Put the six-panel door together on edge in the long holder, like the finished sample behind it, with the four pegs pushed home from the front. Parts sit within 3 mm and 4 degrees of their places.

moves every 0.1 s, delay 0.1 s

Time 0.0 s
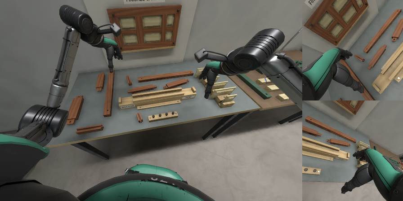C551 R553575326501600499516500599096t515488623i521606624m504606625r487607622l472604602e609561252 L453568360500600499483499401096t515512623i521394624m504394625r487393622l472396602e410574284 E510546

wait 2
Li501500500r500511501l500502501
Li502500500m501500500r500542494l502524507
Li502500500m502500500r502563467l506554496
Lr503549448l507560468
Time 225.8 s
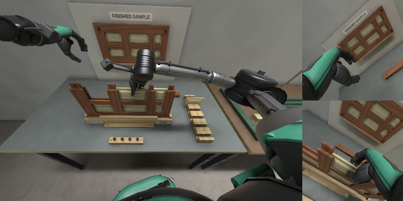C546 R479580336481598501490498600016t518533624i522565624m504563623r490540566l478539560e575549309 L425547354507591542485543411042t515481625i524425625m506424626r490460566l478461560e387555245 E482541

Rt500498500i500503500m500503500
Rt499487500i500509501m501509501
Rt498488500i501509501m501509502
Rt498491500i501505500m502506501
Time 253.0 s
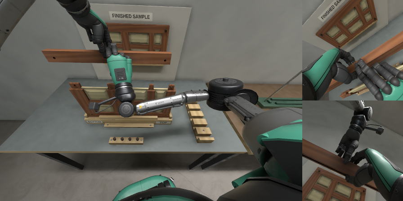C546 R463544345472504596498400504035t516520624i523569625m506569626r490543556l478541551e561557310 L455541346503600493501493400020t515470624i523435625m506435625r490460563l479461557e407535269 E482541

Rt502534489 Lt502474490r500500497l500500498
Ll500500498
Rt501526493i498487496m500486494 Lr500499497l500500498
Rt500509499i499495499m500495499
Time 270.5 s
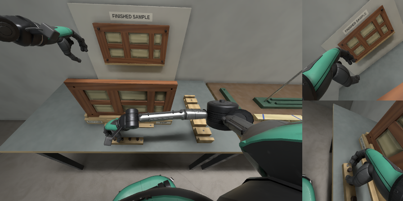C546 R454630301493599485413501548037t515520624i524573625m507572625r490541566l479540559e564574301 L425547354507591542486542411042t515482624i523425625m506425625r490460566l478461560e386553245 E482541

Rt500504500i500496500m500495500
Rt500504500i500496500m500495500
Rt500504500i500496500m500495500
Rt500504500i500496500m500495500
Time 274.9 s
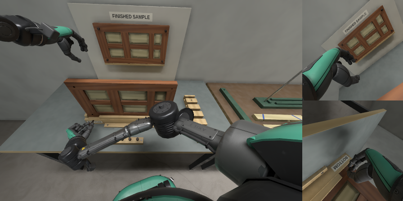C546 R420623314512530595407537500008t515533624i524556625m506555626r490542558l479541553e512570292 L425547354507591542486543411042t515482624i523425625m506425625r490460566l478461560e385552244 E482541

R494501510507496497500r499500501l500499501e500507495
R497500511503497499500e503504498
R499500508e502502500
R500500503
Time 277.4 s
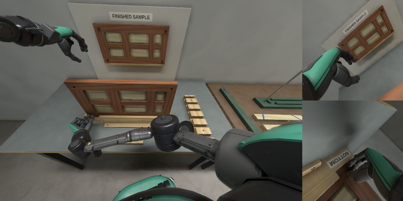C546 R415623326506511599409542500008t515533625i524556626m506555626r490542559l478540554e513579286 L425547354507591542486542411042t515482624i523425625m506425625r490460566l478461560e385552244 E482541

Rt500499500i500501500m500501500
Rt500499500i500502500m500502500
Rt500498500i500503500m500503500
Rt500497500i500503500m500504500
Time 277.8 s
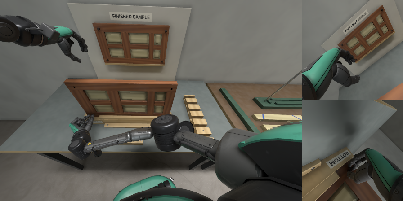C546 R415623326506511599409542500011t515531625i524558626m506556626r490542559l478540554e513579286 L425547354507591542486542411042t515482624i523425625m506425625r490460566l478461560e385552244 E482541

Rt500494500i500508500m500510500r500500502l500500502
Rt500497500l500500503
Rr500500502
Ri500501500r500500502
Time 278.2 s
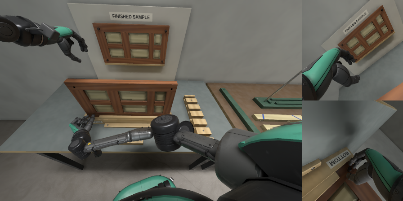C546 R415623326506511599409542500024t515526625i524565626m506565625r490542561l478540555e513579286 L425547354507591542486542411042t515482624i523425625m506425625r490460566l478461560e385552244 E482541

Rr500500502l500500502
Rr500500502
R500499497r500500502l501500501
R500499493l501500501e501505496
R502499489r500499501e503509494
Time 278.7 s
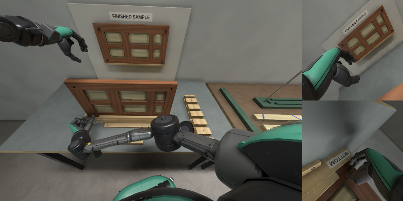C546 R415623325506511599409542500025t515527625i524566626m506566626r490542564l478540558e513579285 L425547354507591542486542411042t515482624i523425625m506425625r490460566l478461560e385552244 E482541

R504497487l500499501e506510495
R507493490r500499501
R509490497
R508492504l501500500
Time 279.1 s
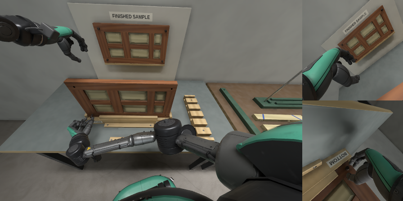C546 R418621321505511599409542500025t515527625i524566626m506566626r490541565l478539559e516582284 L425547354507591542486542411042t515482624i523425625m506425625r490460566l478461560e385552244 E482541

R504496508
R501498509
R500499507
R500500506
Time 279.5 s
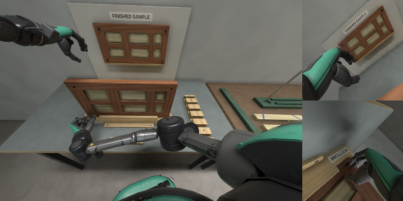C546 R419619323506511599409542500025t515527625i524566626m506566626r490541565l479539559e518582286 L425547354507591542486542411042t515482624i523425625m506425625r490460566l478461560e385552244 E482541

R500500506
R500500505
hold
R500499500
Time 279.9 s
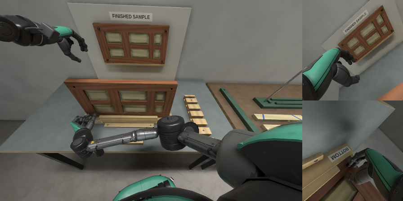C546 R419619326505511599409542500025t515527625i524566625m506566626r490541565l479539559e518581287 L425547354507591542486543411042t515482624i523425625m506425625r490460566l478461560e385552244 E482541

R500499498
R500500495
R500500491
R500499492
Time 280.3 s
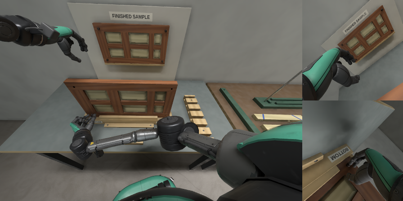C546 R419619324506511599409542500025t515527625i524566626m506566626r490541565l479539559e518582286 L425547354507591542486542411042t515482624i523425625m506425625r490460566l478461560e385552244 E482541

hold
hold
hold
R501500494t500496500i500505500m500505500
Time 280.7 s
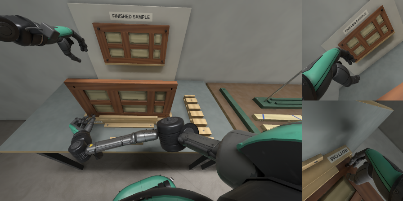C546 R419619323506511599409542500025t515527625i524566626m506566626r490541565l479539559e518582286 L425547354507591542486542411042t515482624i523425625m506425625r490460566l478461560e385552244 E482541

R502500487498501500500t500490500i500511500m500510500
R506499482494502501500t500487500i500513500m500513500
R511498482489502503500
R515498487485503504500
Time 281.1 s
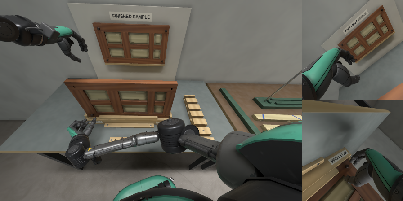C546 R421619317507518598409541499047t515516625i524578626m506578626r490541565l479539559e519583285 L425547354507591542486543411042t515482624i523425625m506425625r490460566l478461560e385552244 E482541

R517497493483504503500
R517497495482504503500e516503506
R517497495483504504500e517503506
R517498495483504504500e517504504
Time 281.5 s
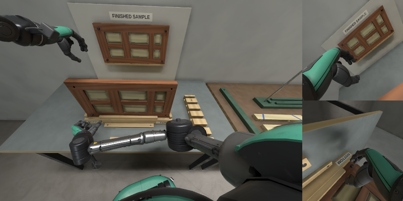C546 R428619313510542590407535494052t515513625i524580626m506581626r490541565l479539559e526586287 L425547354507591542486542411042t515482624i523425625m506425625r490460566l478461560e385552244 E482541

R517498495482504503500
R518498495482504503500
R518498495483504504500
R517498496483504504500
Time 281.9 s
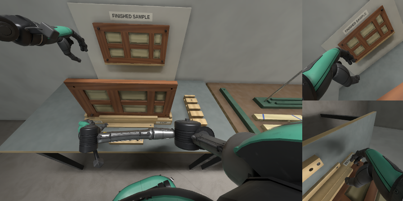C546 R436619310512565575404528491052t515513625i524580626m506581626r490541565l479539559e533588288 L425547354507591542486543411042t515482624i523425625m506425625r490460566l478461560e385552244 E482541

R517498496482504503500
R518498496482504503500
R518499496482504504500
R517499496483504504500
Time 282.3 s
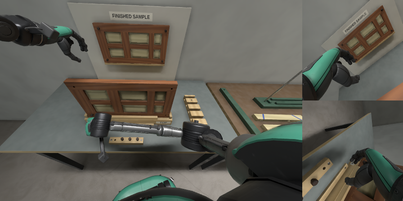C546 R444619308512583554403520490052t515513625i524580626m506581626r490541565l479539559e541590288 L425547354507591542486543411042t515482624i523425625m506425625r490460566l478461560e385552244 E482541

R517499496483504503500
R518499496482504503500
R518499496482504504500
R518499496482504504500
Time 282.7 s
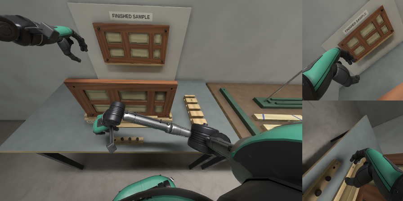C546 R451619305509595530401512492052t515513625i524580626m506581626r490541565l479539559e549592286 L425547354507591542486543411042t515482624i523425625m506425625r490460566l478461560e385552244 E482541

R518500497482504503500
R518500497483503503500
R518500496483503504500
R517500497484504503500
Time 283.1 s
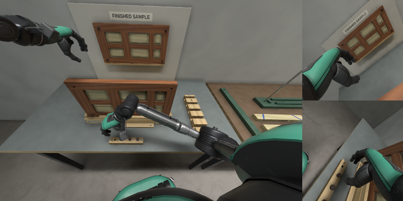C546 R459619302505600504400505495052t515513625i524580626m506581626r490541565l479539559e556593284 L425547354507591542486542411042t515482624i523425625m506425625r490460566l478461560e385552244 E482541

R514500497486503503500
R510500498489502502500
R507500499493501501500
hold
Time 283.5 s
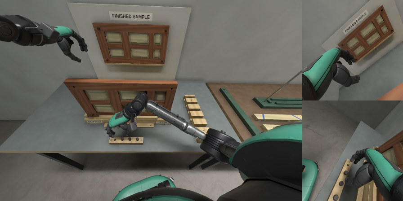C546 R464619301500599484400500499052t515513625i524580626m506581626r490541565l479539559e562594281 L425547354507591542486542411042t515482624i523425625m506425625r490460566l478461560e385552244 E482541

hold
hold
R499507500t500507500i500495500m500495500
R499514500
